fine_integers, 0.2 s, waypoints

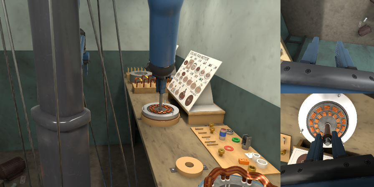R 527 38 157, 0 0 -100, 26 97 0, 23. L 347 459 216, 19 18 -97, -67 74 1, 40. Base. Camera -447 -541 515, 76 56 -32, 60 -80 2
52741,3783,15677,-4062,-31148,-6,2339,34692,45894,21631,-10472,27023,1439,3986,0,0,0

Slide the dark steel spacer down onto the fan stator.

52723,3719,14533,-4060,-31146,-9,1755,34668,45874,21634,-10475,27031,1446,3986,-2,4,1
